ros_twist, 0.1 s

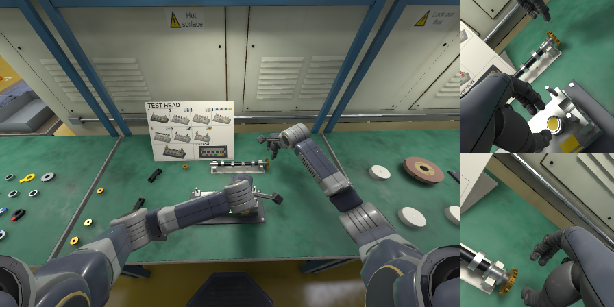R 625 -202 125, 0 0 -100, 100 2 0, 40, tips 15 19 124, 24 74 126, 6 74 125, -10 40 66, -21 39 60. L 421 -64 111, 0 0 -100, -98 17 0, 29, tips 15 -25 124, 23 -68 125, 6 -70 125, -10 -40 65, -21 -40 59. Base. Camera 112 -2 710, 66 -1 -75, -2 -100 0

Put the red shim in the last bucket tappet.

right_twist: {linear: {x: 0.000, y: 0.000, z: 0.000}, angular: {x: 0.00, y: 0.00, z: 0.00}}
right_gripper: {position: 0.040}
right_thumb: {thumb_x: 0.000, thumb_y: 0.000, thumb_z: 0.000}
right_index: {index_x: 0.000, index_y: 0.000, index_z: 0.000}
right_middle: {middle_x: 0.000, middle_y: 0.000, middle_z: 0.000}
right_ring: {ring_x: 0.000, ring_y: 0.000, ring_z: 0.000}
right_little: {little_x: 0.000, little_y: 0.000, little_z: 0.000}
left_twist: {linear: {x: 0.008, y: 0.004, z: 0.112}, angular: {x: 0.00, y: 0.00, z: 0.00}}
left_gripper: {position: 0.028}
left_thumb: {thumb_x: 0.000, thumb_y: 0.000, thumb_z: 0.000}
left_index: {index_x: 0.000, index_y: 0.000, index_z: 0.000}
left_middle: {middle_x: 0.000, middle_y: 0.000, middle_z: 0.000}
left_ring: {ring_x: 0.000, ring_y: 0.000, ring_z: 0.000}
left_little: {little_x: 0.000, little_y: 0.000, little_z: 0.000}
cmd_vel: {linear: {x: 0.000, y: 0.000}, angular: {z: 0.00}}
